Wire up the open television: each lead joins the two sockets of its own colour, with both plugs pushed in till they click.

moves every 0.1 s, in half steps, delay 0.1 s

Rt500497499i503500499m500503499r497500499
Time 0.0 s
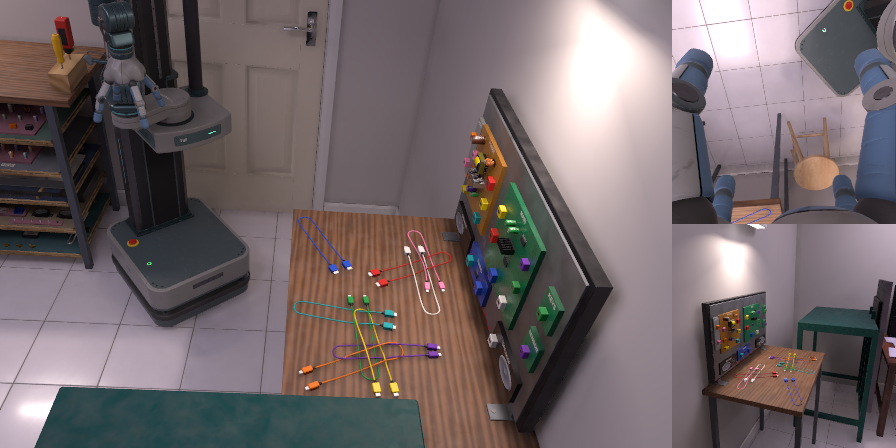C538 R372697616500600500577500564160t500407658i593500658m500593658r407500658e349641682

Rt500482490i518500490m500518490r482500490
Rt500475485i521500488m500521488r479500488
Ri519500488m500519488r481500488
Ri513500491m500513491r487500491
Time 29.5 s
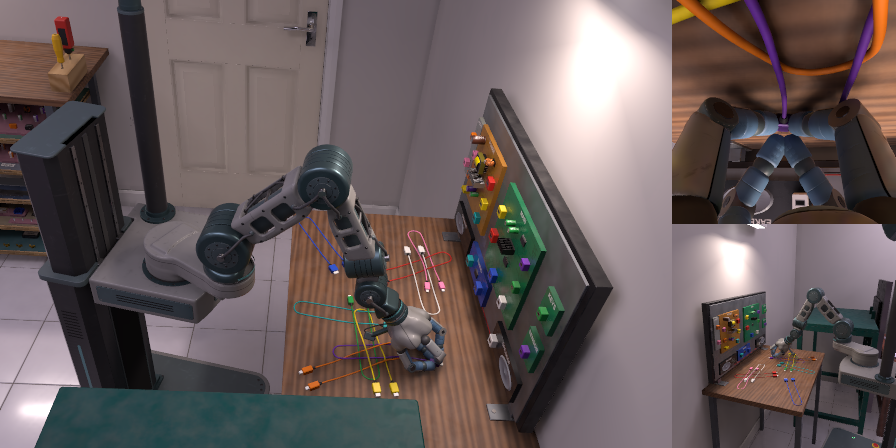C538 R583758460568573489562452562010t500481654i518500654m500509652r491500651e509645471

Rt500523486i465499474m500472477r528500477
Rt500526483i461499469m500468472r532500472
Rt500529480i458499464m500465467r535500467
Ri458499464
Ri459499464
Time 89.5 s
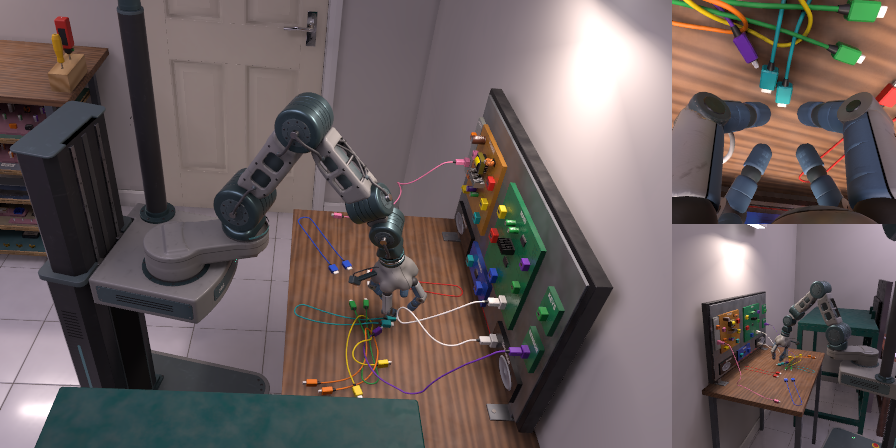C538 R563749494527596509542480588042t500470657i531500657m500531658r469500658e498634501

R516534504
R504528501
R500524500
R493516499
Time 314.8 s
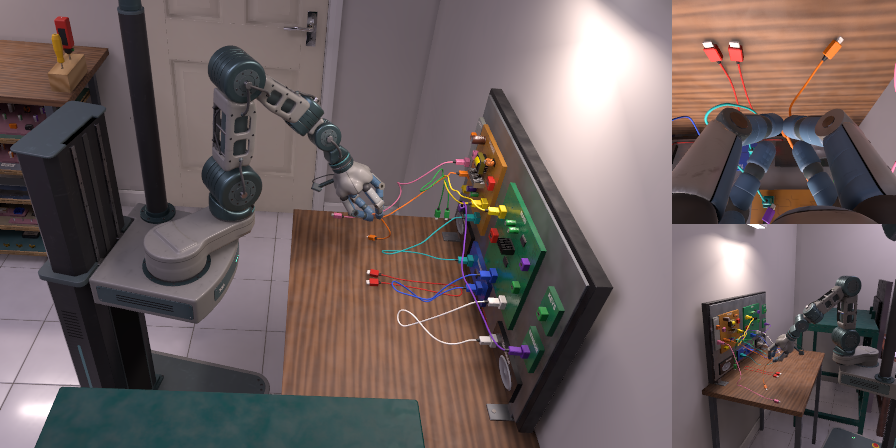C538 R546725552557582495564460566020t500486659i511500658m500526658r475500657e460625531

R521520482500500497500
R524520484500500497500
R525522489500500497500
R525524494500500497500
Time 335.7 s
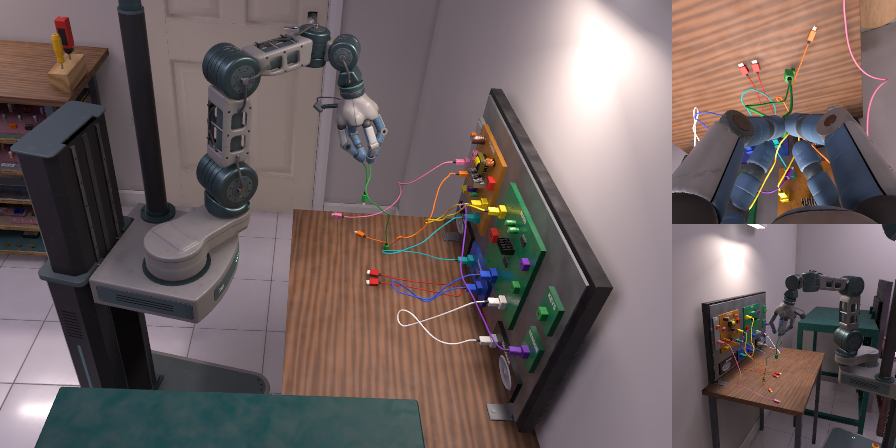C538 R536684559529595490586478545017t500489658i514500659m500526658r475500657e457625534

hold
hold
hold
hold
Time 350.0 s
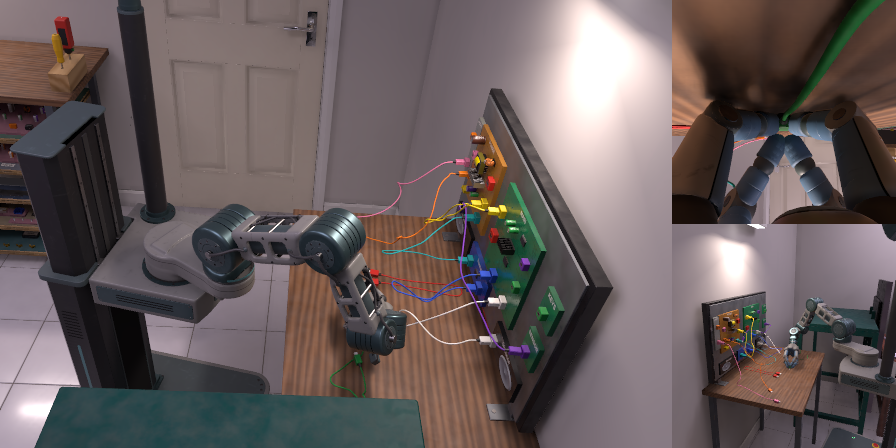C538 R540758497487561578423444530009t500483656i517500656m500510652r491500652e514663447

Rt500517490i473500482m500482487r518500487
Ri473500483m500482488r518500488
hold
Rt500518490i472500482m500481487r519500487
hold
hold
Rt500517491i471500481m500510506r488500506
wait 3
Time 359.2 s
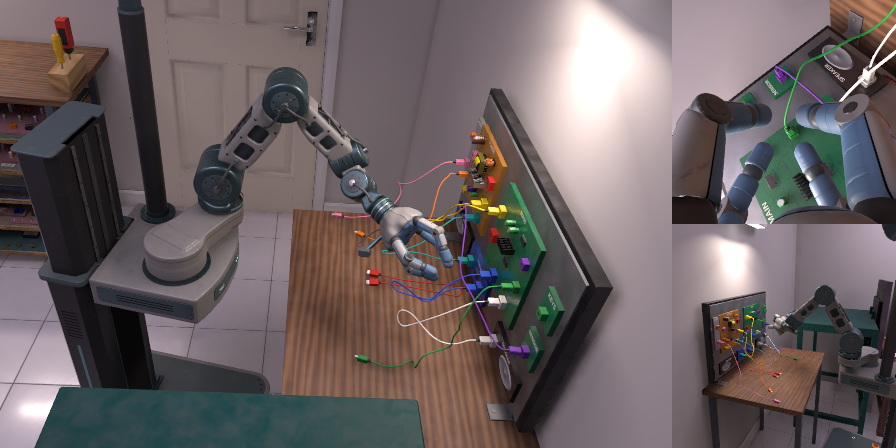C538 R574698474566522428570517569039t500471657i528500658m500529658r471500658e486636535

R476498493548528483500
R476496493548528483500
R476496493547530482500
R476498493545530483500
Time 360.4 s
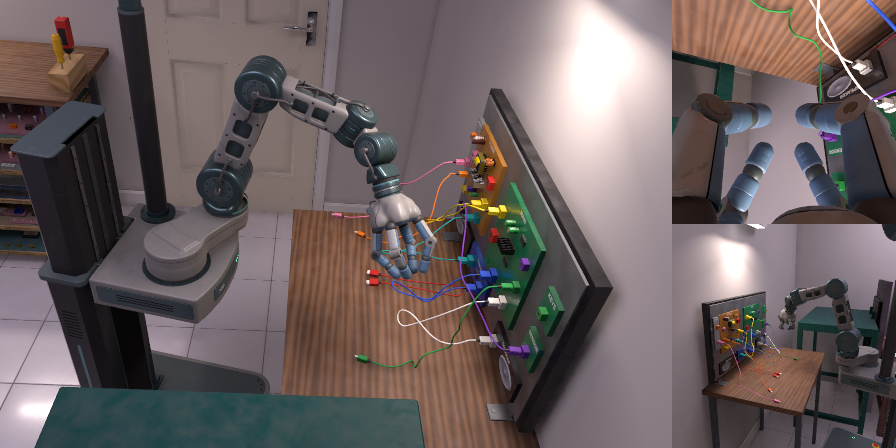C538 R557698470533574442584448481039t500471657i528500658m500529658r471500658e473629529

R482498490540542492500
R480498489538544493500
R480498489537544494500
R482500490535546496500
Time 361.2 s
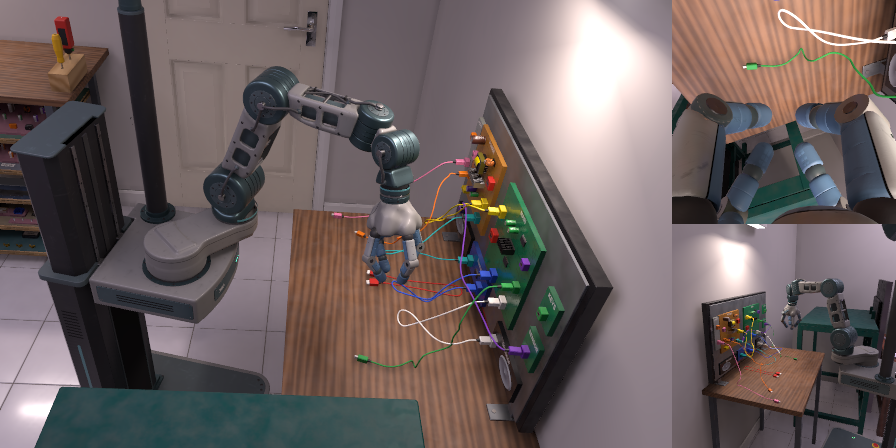C538 R549698467510596473542471414039t500471657i528500658m500529658r471500658e480629519

R487500490527550510500
R490502487524550513500
R493508487520550517500
R493516490517550520500
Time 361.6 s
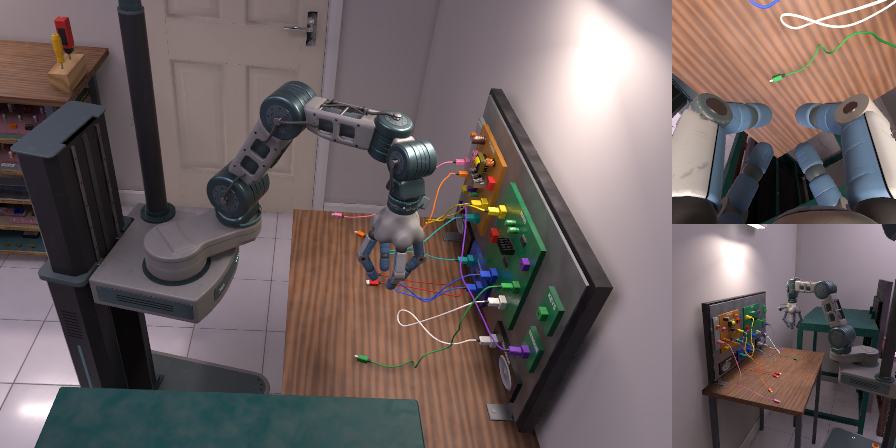C538 R546698465496599490509490401039t500471657i528500658m500529658r471500658e489632511

R494532489513552524500
R494546486507552527500
R494558486501550527500
R496568490497548528500
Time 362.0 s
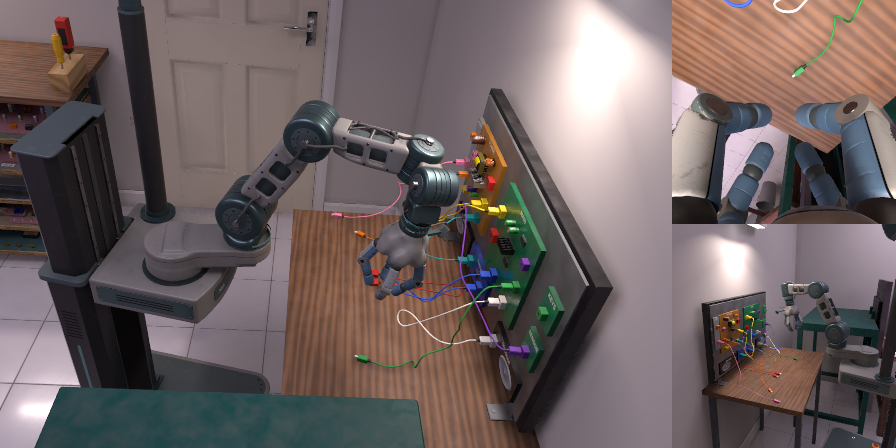C538 R544705463477597502472496404039t500471657i528500658m500529658r471500658e502634495

R500576492494548531500
R501582487493546533500
R500584486491544531500
R501584490489540531500
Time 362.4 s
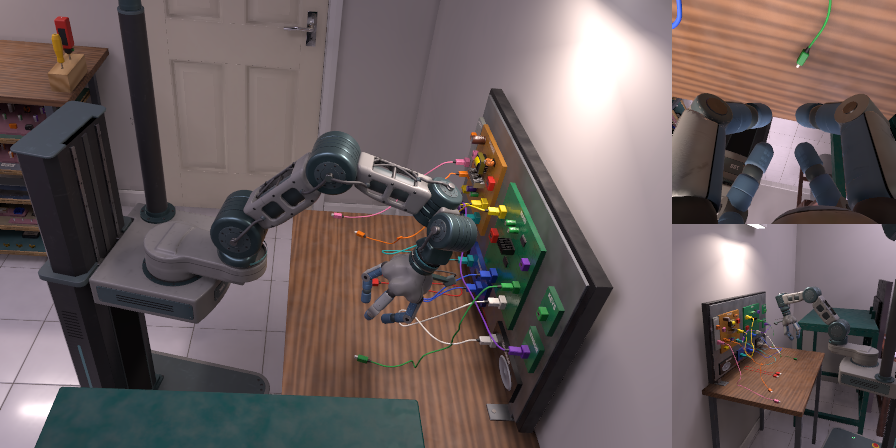C538 R543722461457590509443481420039t500471657i528500658m500529658r471500658e513643482

R506580492489536528500
R504574487490532527500
R507566490491528523500
R506558492491522520500
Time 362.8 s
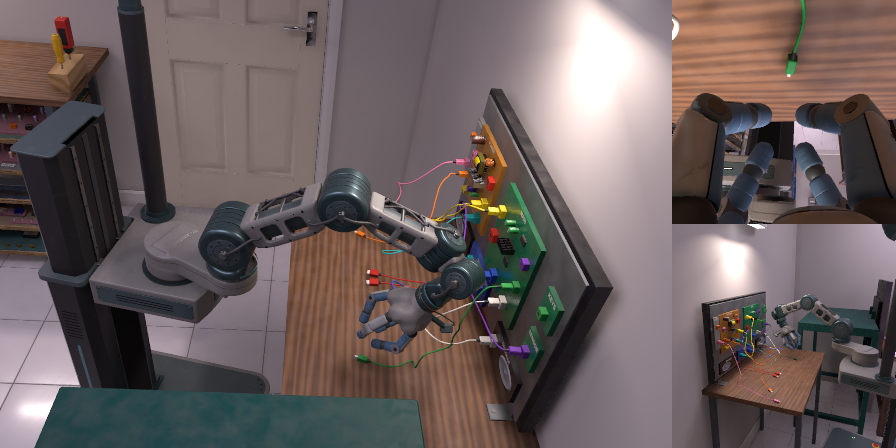C538 R543738460441579515431461439039t500471657i528500658m500529658r471500658e519656470

R507542493493516513500
hold
hold
R503498500
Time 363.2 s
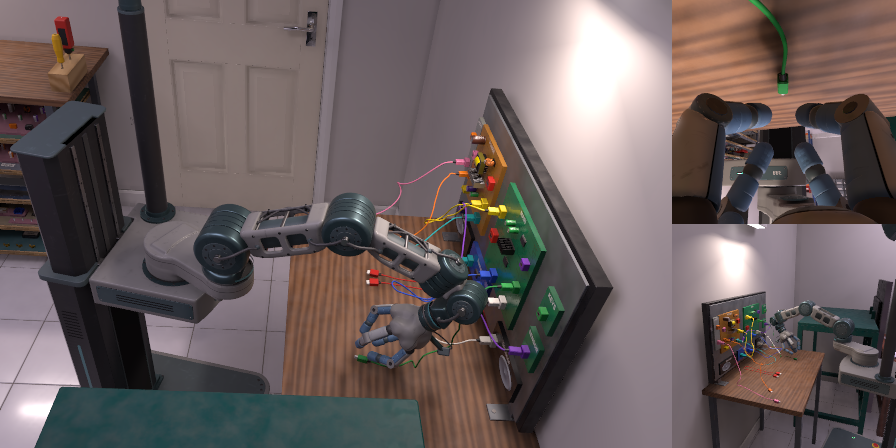C538 R543745459436575518430453447039t500471657i528500658m500529658r471500658e522667465

hold
hold
R500500500500500500500
R497510500501500501500
R492528503503500506500
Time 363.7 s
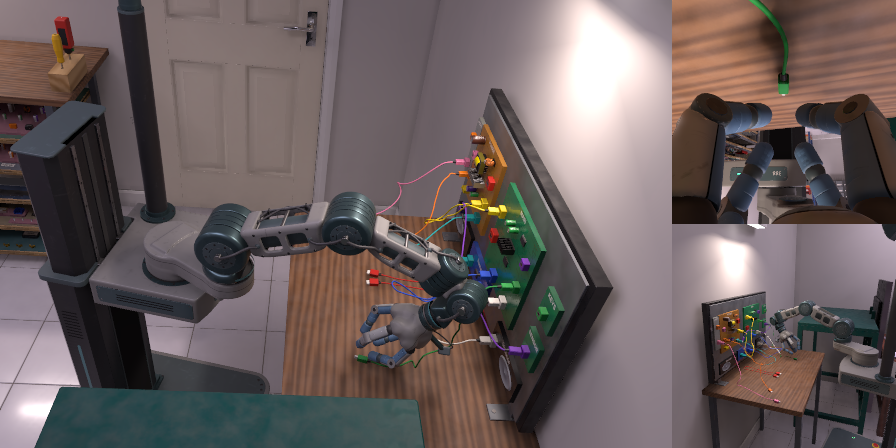C538 R543745459437575518429453447039t500471657i528500658m500529658r471500658e523667465

R489540503503500508500
R492540503503500506500
R496534501
R499528501
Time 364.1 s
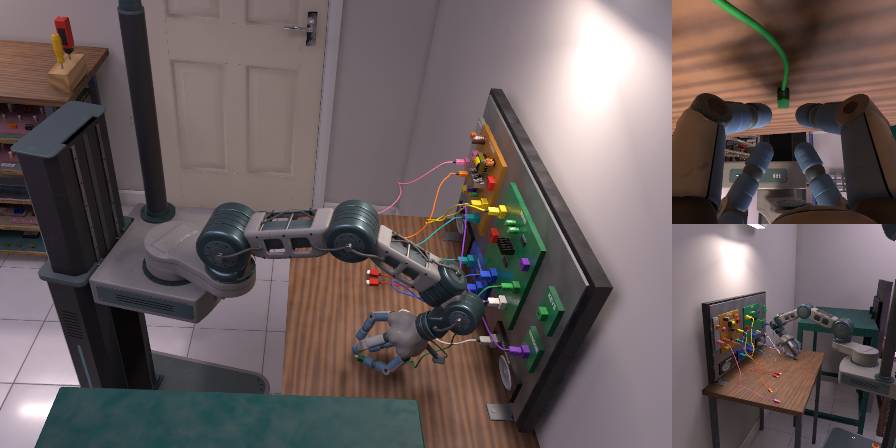C538 R541752459434572519431451446039t500471657i528500658m500529658r471500658e525672466

R499520501
hold
hold
Ri501500500
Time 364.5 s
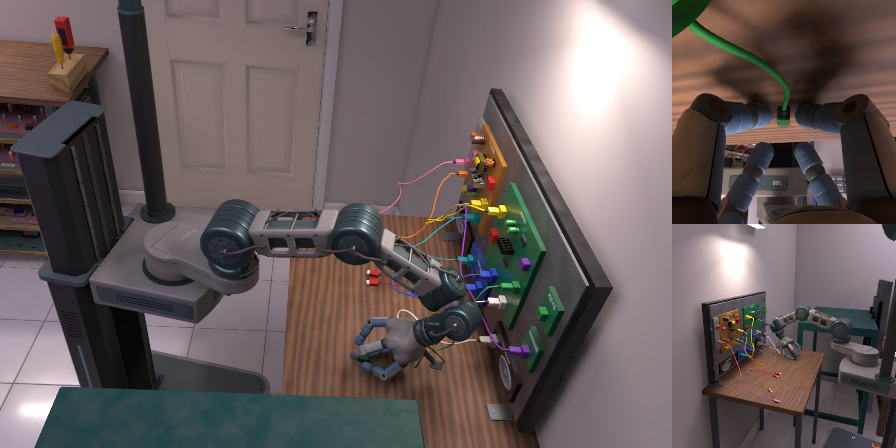C538 R541756459434572520431451446038t500471657i528500657m500529658r471500658e527675468

hold
R500500500500500503500t500505500i496500500m500494500r506500500
R500502500499500501500t500510500
R499504499t500507500i495500500
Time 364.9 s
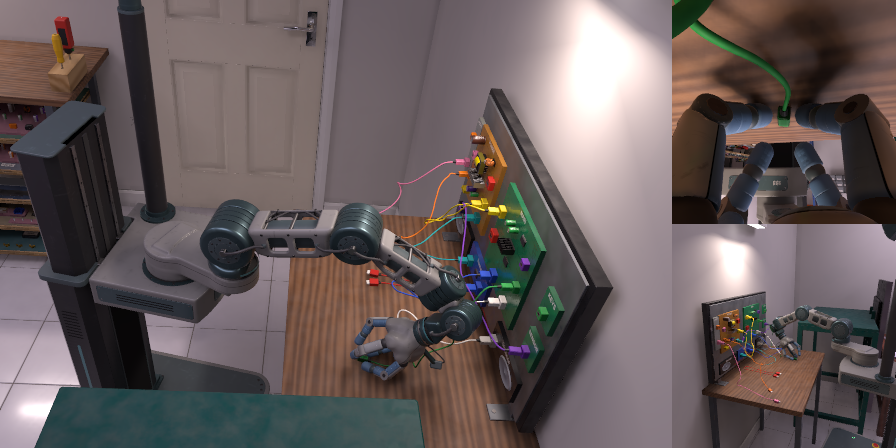C538 R541756460433572519432451446037t500472657i528500657m500528658r472500658e527675467

R500504503t500505500i495500500m500494500r506500500
R499504501t500502500i495500500m500495500r505500500
R499504499i495500500
R500504500t500508497i489500495m500488494r512500494
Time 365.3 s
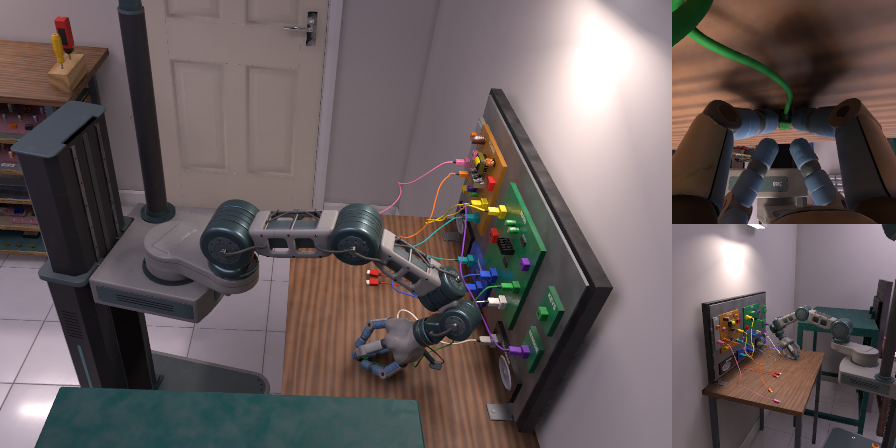C538 R541757460433572519432451446022t500480657i522500657m500521658r479500658e527675468

R500506500t500514492i480500488m500479487r521500487
R500506500t500516491i477500486m500478486r523500486
R500504500t500512493i481500489m500488492r512500492
Rt500512493i481500489m500488493r512500493
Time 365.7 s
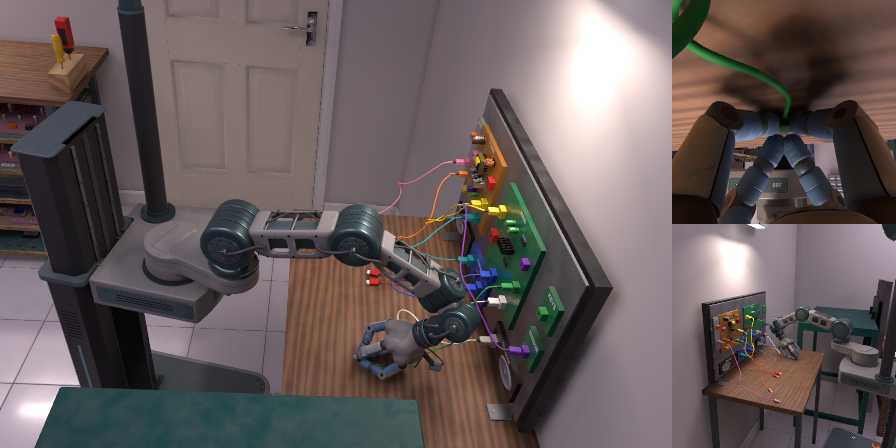C538 R541758459433572519431451446007t500483656i518500656m500510652r491500652e527676468

R501504501t500513493i479500488m500487492r513500492
Rt500514492i478500487m500486491r514500491
R500504500t500515491i477500485m500484489r516500489
Rt500516491i476500485
Rm500483488r517500488
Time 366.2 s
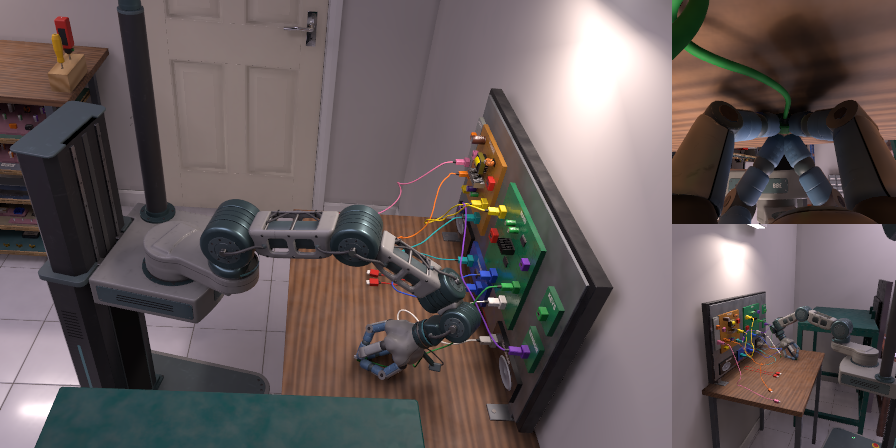C538 R541758459433572519431451446007t500483655i518500655m500509652r491500652e528676468

Rt500518490i473500483m500481487r519500487
Ri472499482m500480486r520500486
Rt500519489r520500485
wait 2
Rt500527481i461499468m500469473r531500473
Rt500529479i458499464m500466469r534500469
Rt500530479
Rt500530478i457499462m500465467r535500467
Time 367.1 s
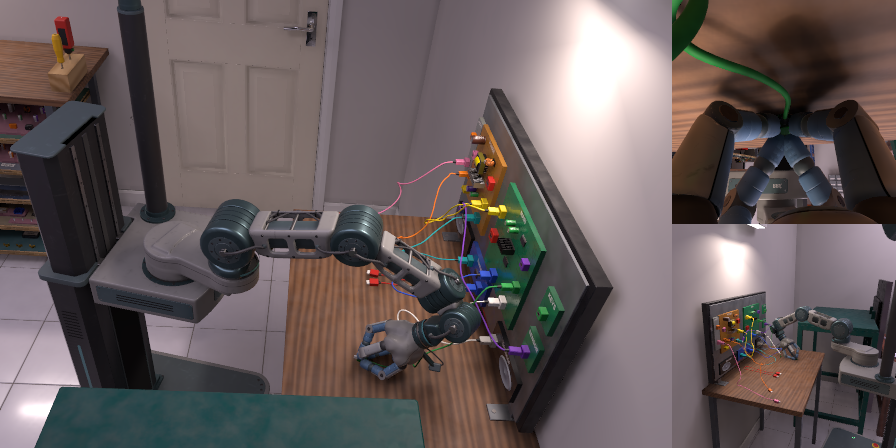C538 R541758459433572519431451447005t500484654i517500655m500508651r492500651e528676468

Ri456499461
Ri456499461
Ri456499461
hold
hold
Rt500529482m500510506r490500506
Rt500529481m500512506r488500506
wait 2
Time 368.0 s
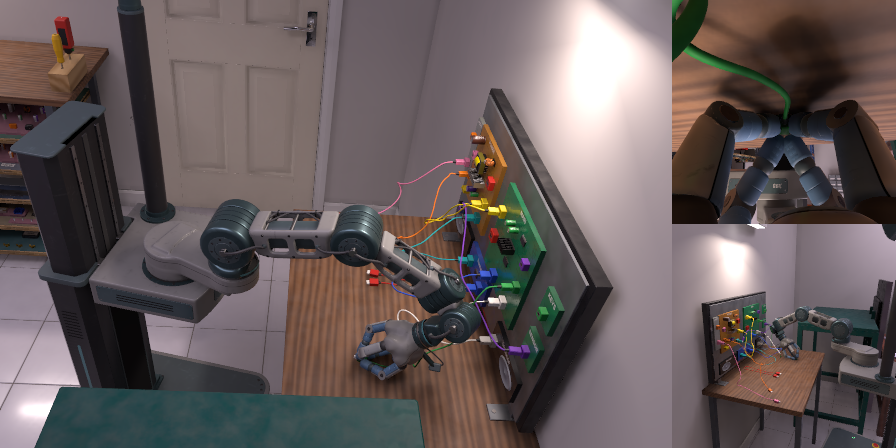C538 R541758459433572519431451447010t500484655i517500655m500513654r487500654e528676468

hold
hold
hold
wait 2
R494482500504488493500
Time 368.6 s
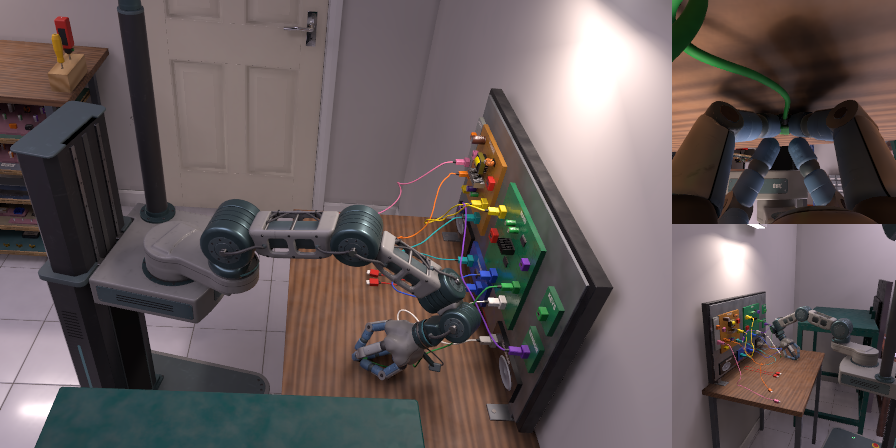C538 R541758459433572519431451446016t500484655i517500655m500520657r481500657e528676468

R489460497510474484500
R484440496513462476500e484406552
R483434491514454475500e465400547
R489432489514450475500e452408531
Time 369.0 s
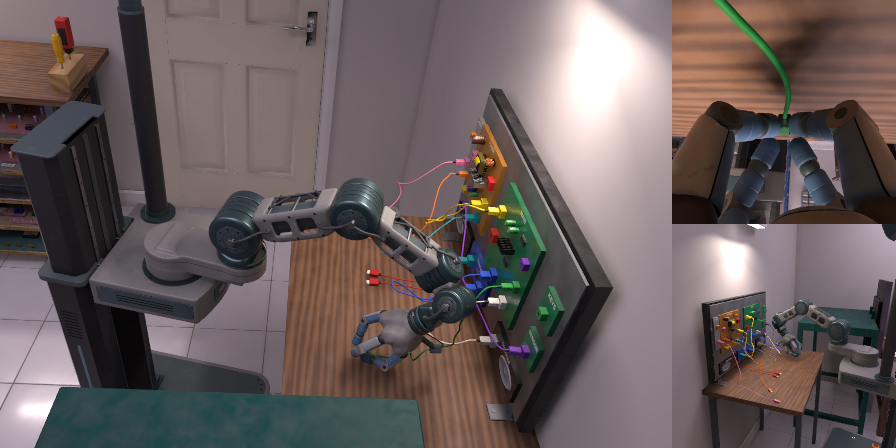C538 R539750458440579512438464430016t500484655i517500655m500520657r480500657e526664474

R499436482513450476500
R509442477511450477500
R518448476510448479500
R524452476507446482500
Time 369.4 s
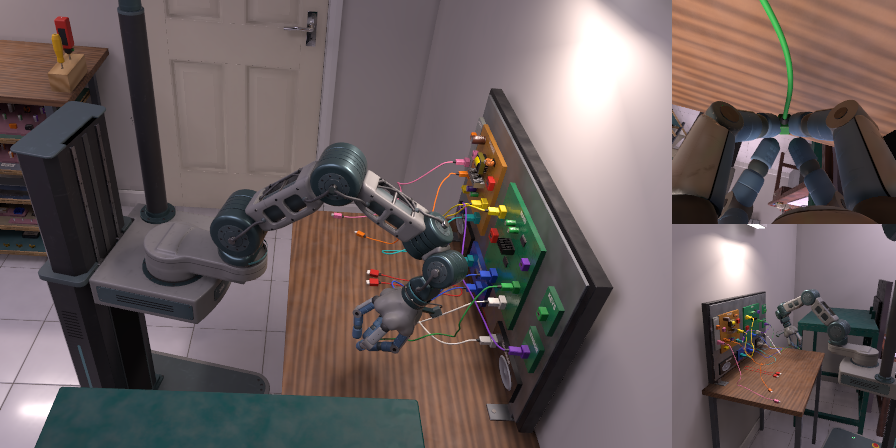C538 R540737454453588499463480409016t500484655i517500655m500520657r480500657e516647479

R525454480503446483500
R525456483501446484500
R525456486499446487500
R524456487496444490500
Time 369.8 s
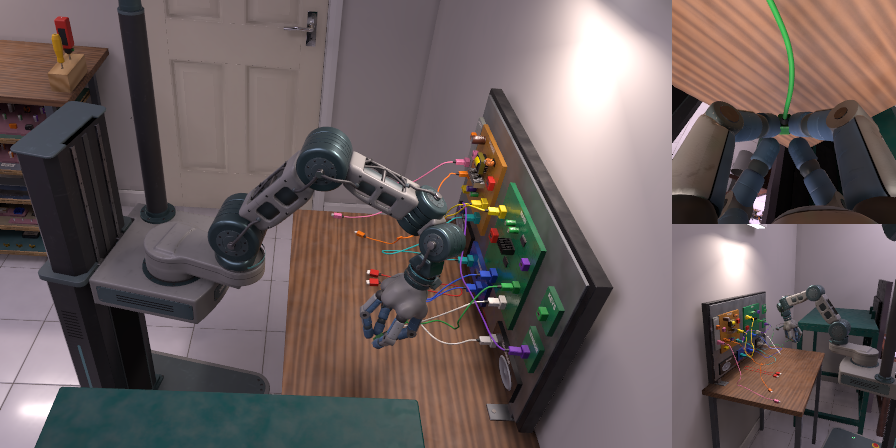C538 R545729450465593487495485401016t500484655i517500655m500520657r480500657e508640480

R525458492494444492500
R525458492494444492500
R524460493493444493500
R524462493489446494500
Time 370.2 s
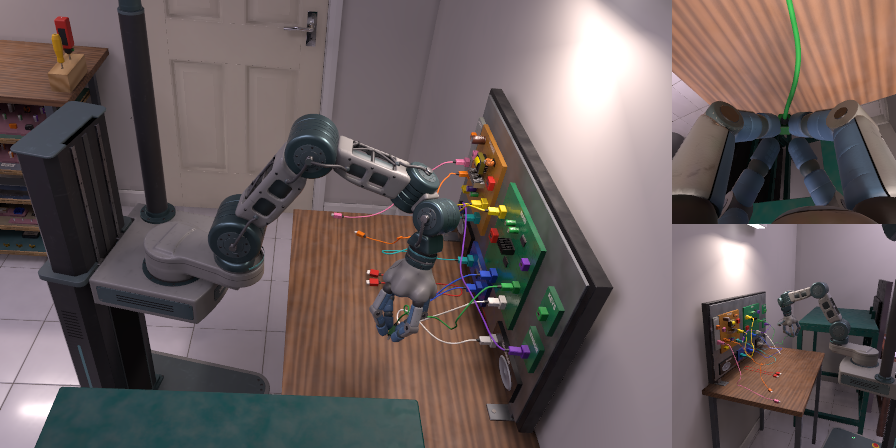C538 R551719447483594472538480410016t500484655i517500655m500520657r480500657e502636483

R524462496487446496500
R525464494486446500500
R524464493482446504500
R524468493477448508500
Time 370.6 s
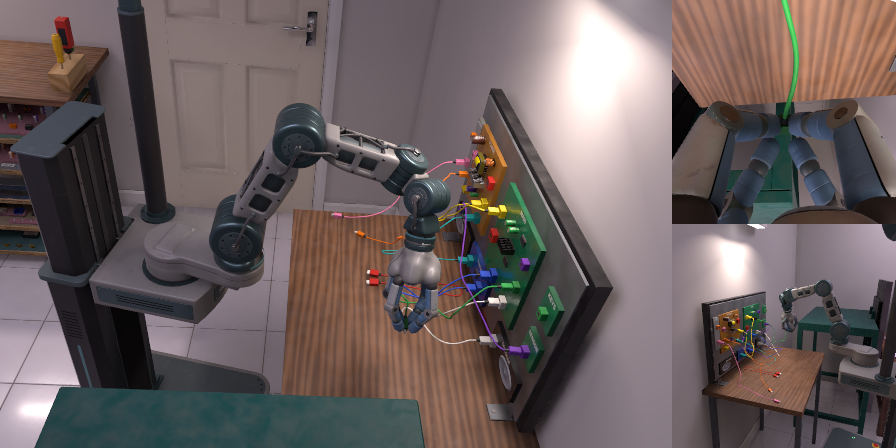C538 R556711445496592460566472430016t500484655i517500655m500520657r480500657e496632485

R525468494475450511500
R524472493472454514500
R524474493469454514500
R523476494467456515500
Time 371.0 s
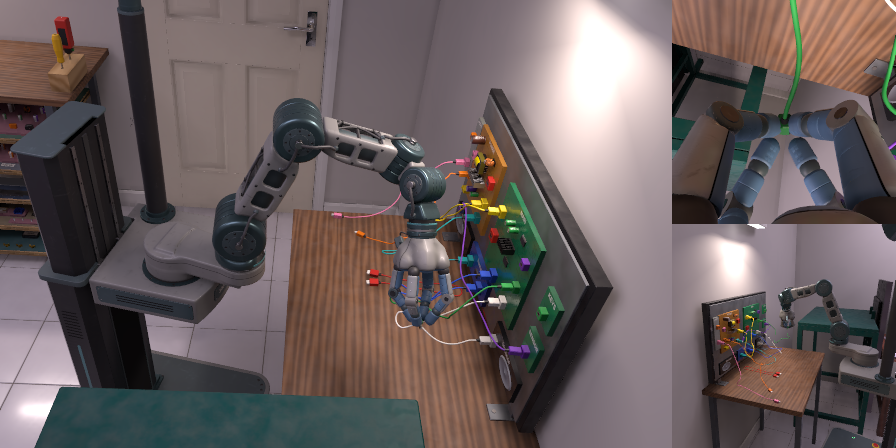C538 R562704443508582443590469468016t500484655i517500655m500520657r480500657e495631489

R521474493466460517500
R521478493463462520500
R521480493462462518500
R518482493460462520500
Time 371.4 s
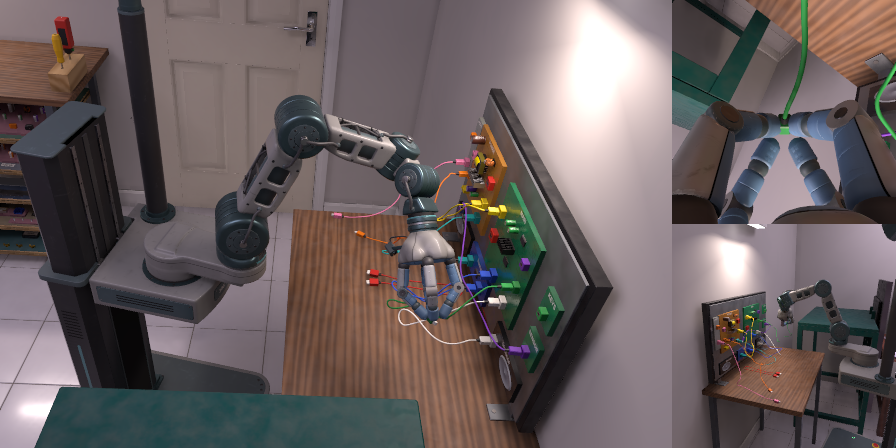C538 R567698441518567428598478504016t500484655i517500655m500520657r480500657e496632493

R518482493460464520500
R518482493459466518500
R518484493458466520500
R518484490458468520500
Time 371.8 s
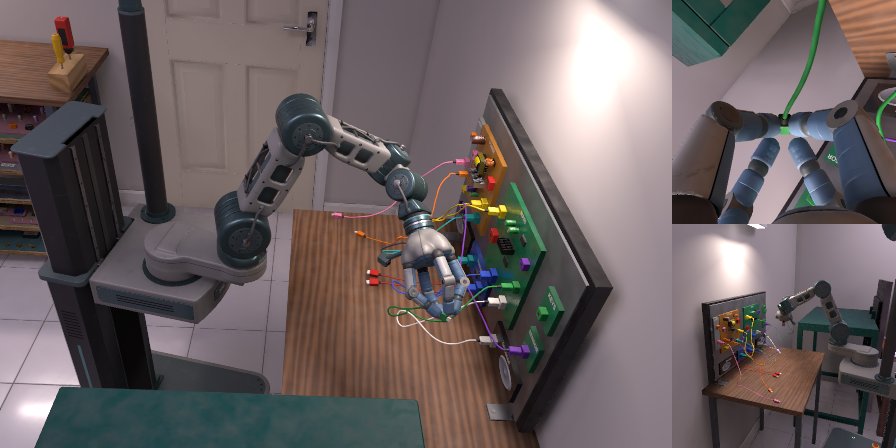C538 R571695440528550419595495530016t500484655i517500655m500520657r480500657e497632496

R520486492458468520500
R521486490458468520500
R521484490459468518500
R524484487459468518500
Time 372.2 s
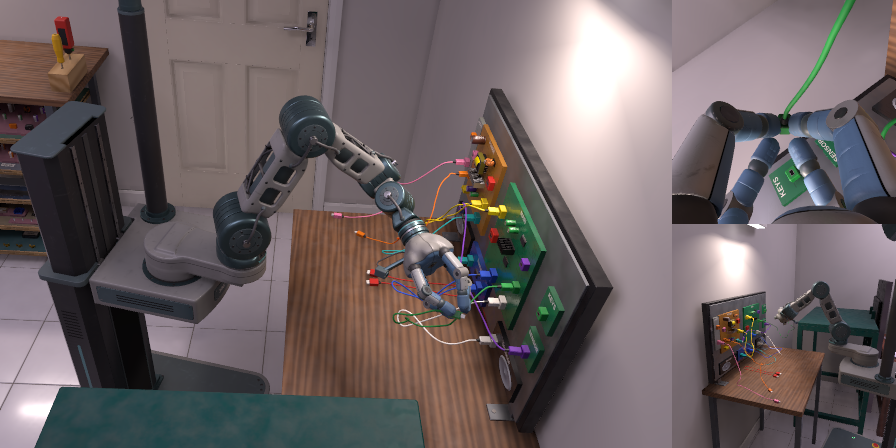C538 R576690437545527415583524551016t500484655i517500655m500520657r480500657e499634497

R527484487458466520500
R533484487458466520500
R538484485460468520500
R548486483460470520500
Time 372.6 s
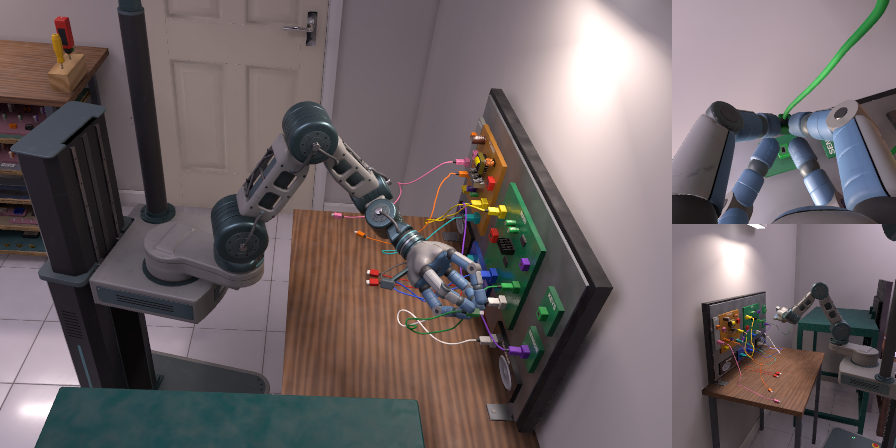C538 R582687435560511421566549557016t500484655i517500655m500520657r480500657e500635494

R559486483463472517500
R561490485475478511500
R554494489486488506500
R533496493496494501500
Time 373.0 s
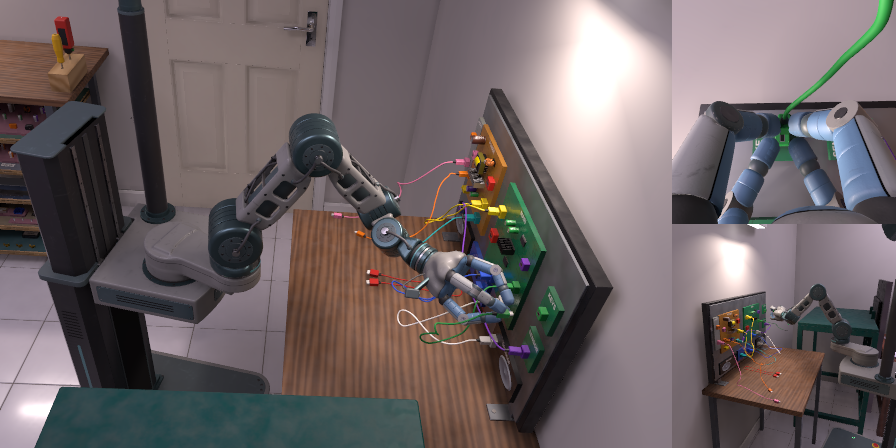C538 R594684432573501432549570553016t500484655i517500655m500520657r480500657e503638488

R513498499
hold
hold
R500500500500500500500
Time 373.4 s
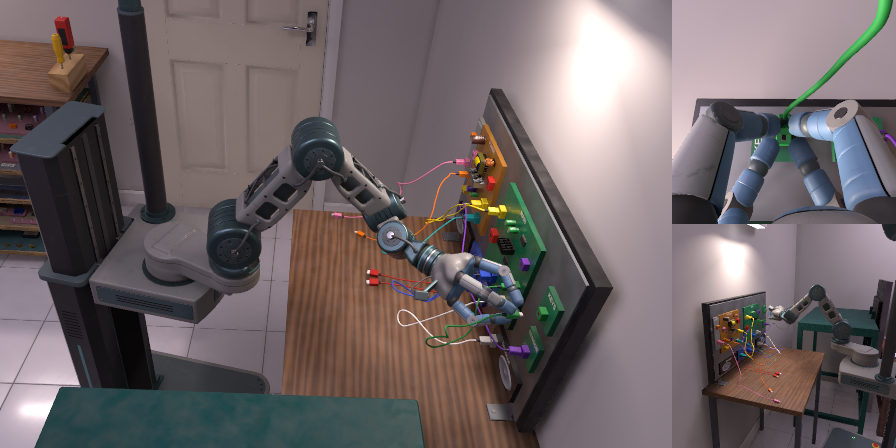C538 R598683432575500434547571553016t500484655i517500655m500520657r480500657e505639486

hold
R508500500
R525500503
R533500504
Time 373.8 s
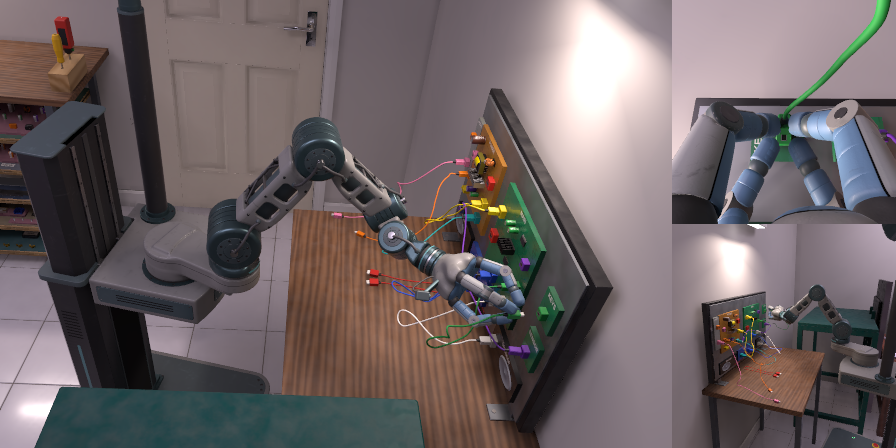C538 R599683432575500434547571552016t500484655i517500655m500520657r480500657e505639486

R530500504
R521498504
R513498501
R508500500
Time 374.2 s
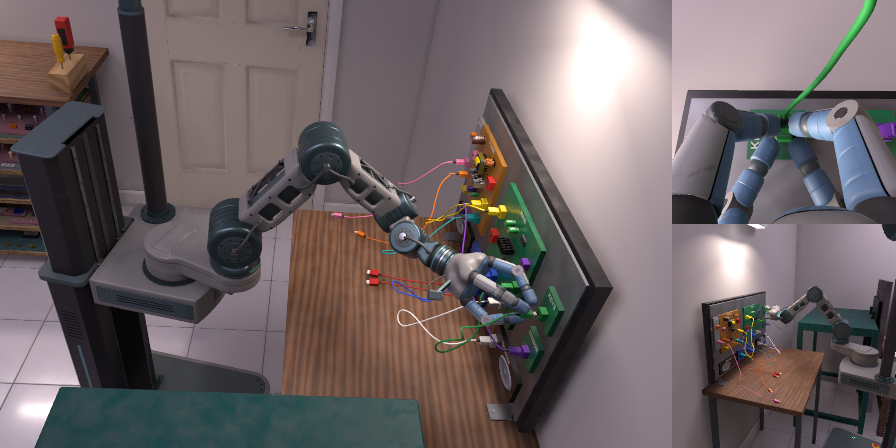C538 R605683433575500434547571552016t500484655i517500655m500520657r480500657e508641487

R507502499
R507500501
R508500503
R510500501
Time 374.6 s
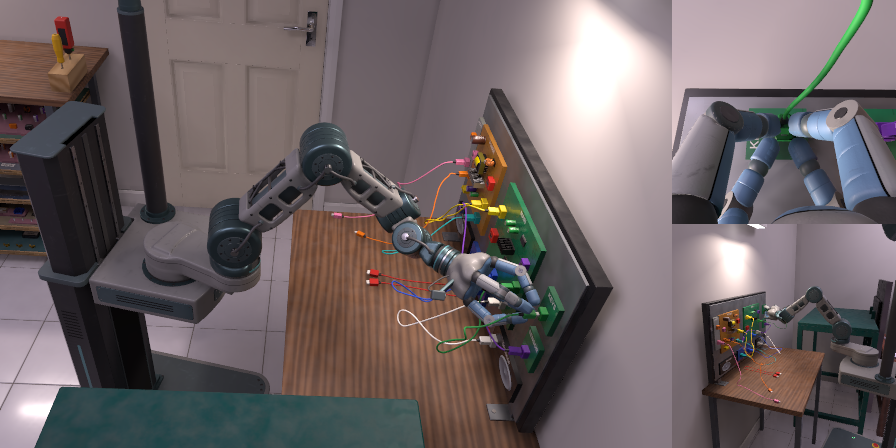C538 R606683432575500433547571552016t500484655i517500655m500520657r480500657e509642487

R513500504
R516502504
R518502504
R521502504
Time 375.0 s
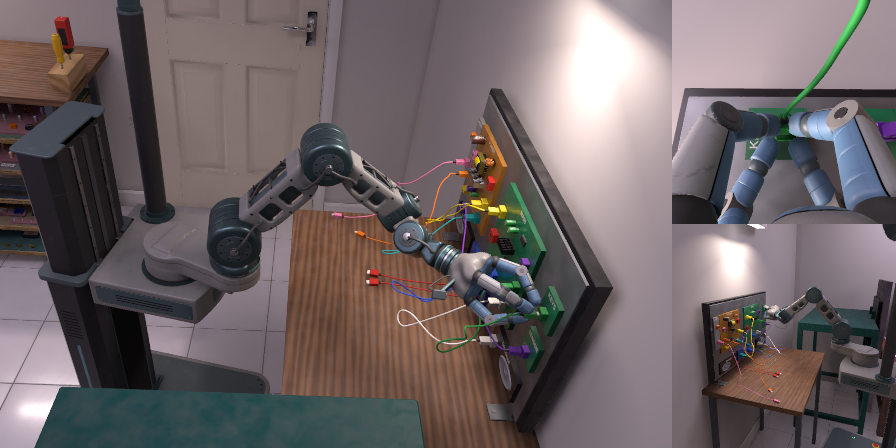C538 R607683432574500433547571552016t500484655i517500655m500520657r480500657e509642487

R523502503
R524502504
R523502503
R524500501501498499500
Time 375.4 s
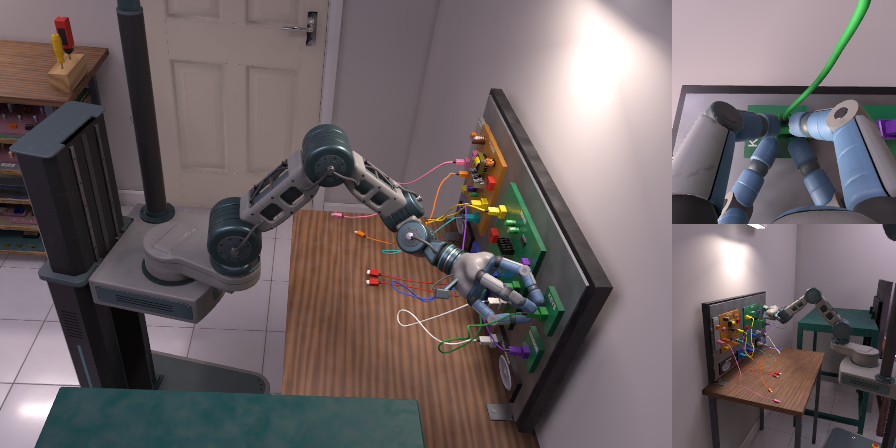C538 R608683433574500433547571552016t500484655i517500655m500520657r480500657e510643487

hold
hold
hold
R508502500t500522486i464500473
R497502500t500508496i486500493
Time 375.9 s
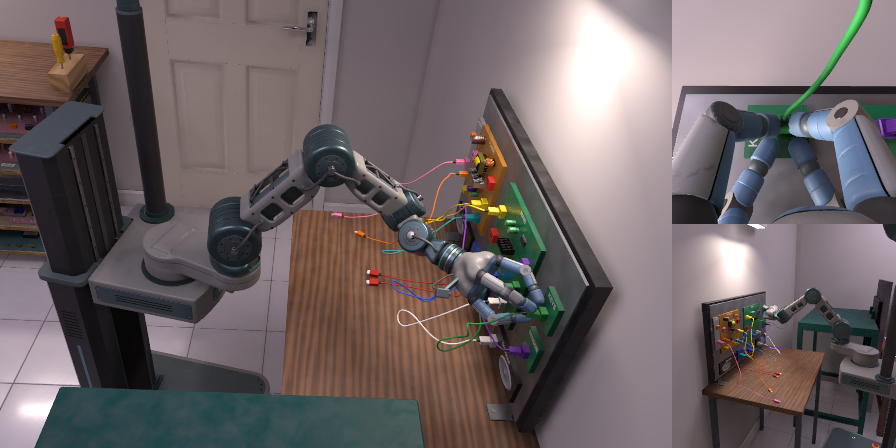C538 R608683433573500432548571552016t500485655i517500655m500520657r480500657e511644488

R496502499t500499500i501500500m500501500r499500500
R493500499t500497500i503500500m500504500r496500500
R480500500t500497499i504500499m500505500r495500500
R462498504t500498499i502500499
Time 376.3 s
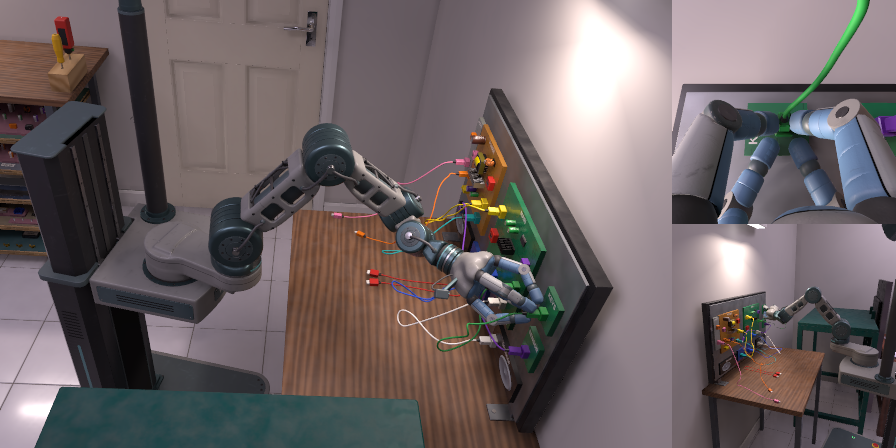C538 R608683434574500433547571553019t500482656i519500656m500520657r480500657e510642487

R442494518
R431490532t500497501i501500501m500502500r498500500
R426486548501498501500t500496502i502500502
R429482559506494503500t500495502i503500502r498500500
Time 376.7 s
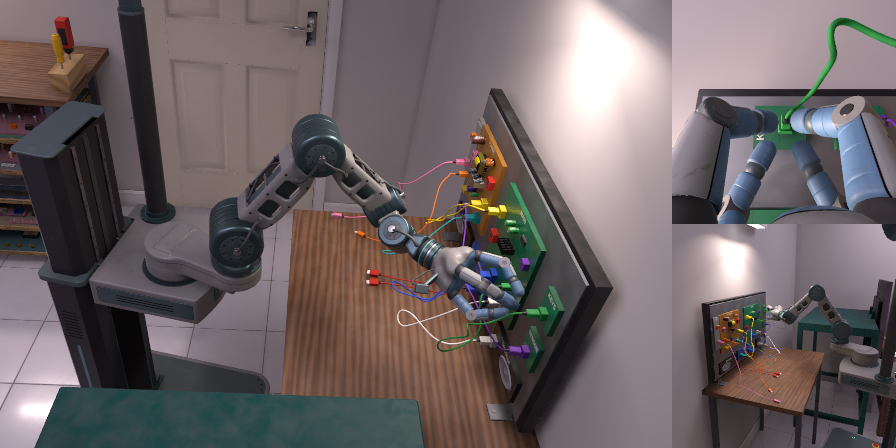C538 R597682437575500434547571553027t500479655i522500655m500525657r475500657e504638489

R438486573513484507500i503500501
R449492579518474513500t500498501i502500501
R462498581524468516500t500499501i502500501
R473502578527464518500
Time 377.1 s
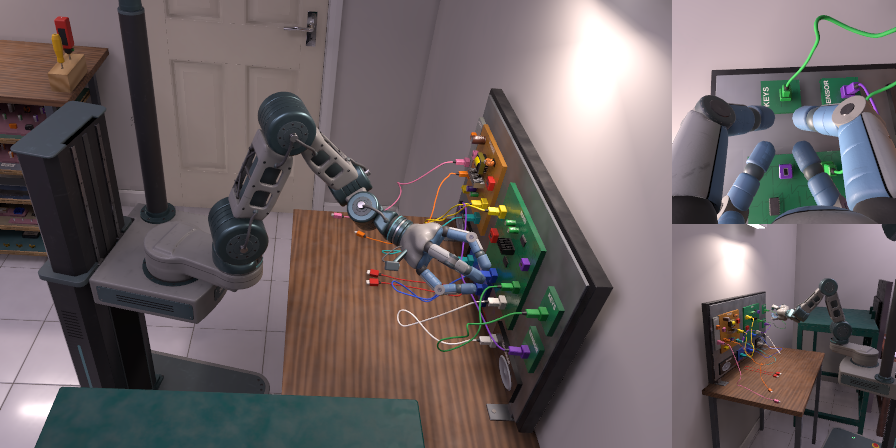C538 R584680451582509443537568563032t500474657i525500657m500526657r474500657e486629491

R480510579528462520500
R484514581528462517500
R490520583528462517500
R497528582525462517500
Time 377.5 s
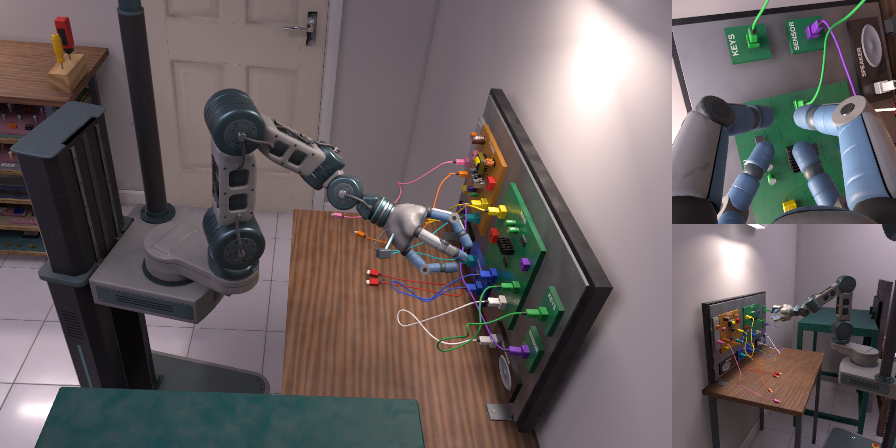C538 R579682468591528468511557581033t500474658i526500658m500526657r473500657e464625480

R501532578524466516500
R504534572521470513500
R508538568518472513500
R510538561517474511500
